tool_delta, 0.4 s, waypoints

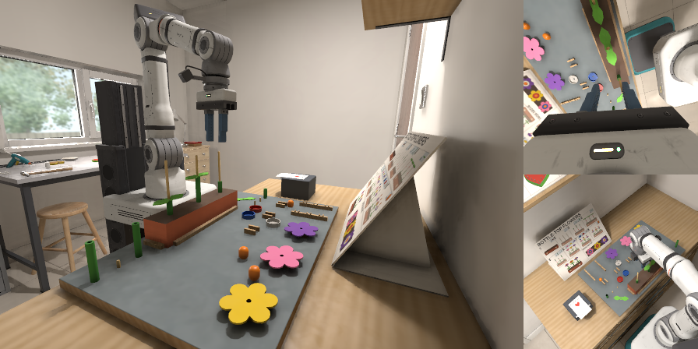R -124 41 659, -2 100 -3, -78 1 63, 41. Camera 281, 0 21 98, 100 -2 0

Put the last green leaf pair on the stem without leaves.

R398518506499499525500
